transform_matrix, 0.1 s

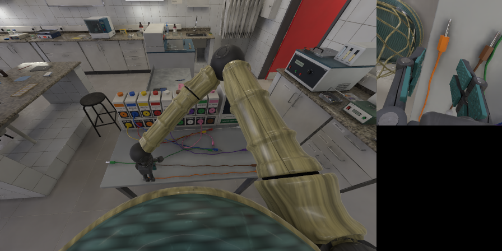R 417 184 75, 0 3 -100, 100 -1 0, 52. Camera 129 -6 776, 67 -5 -74, -7 -100 0
matrix: 0.007 1.000 -0.002 0.417 0.999 -0.007 0.031 0.184 0.031 -0.002 -1.000 0.075; gripper: 0.052

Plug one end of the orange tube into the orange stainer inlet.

matrix: 0.000 1.000 0.004 0.416 1.000 0.000 0.030 0.183 0.030 0.004 -1.000 0.056; gripper: 0.031
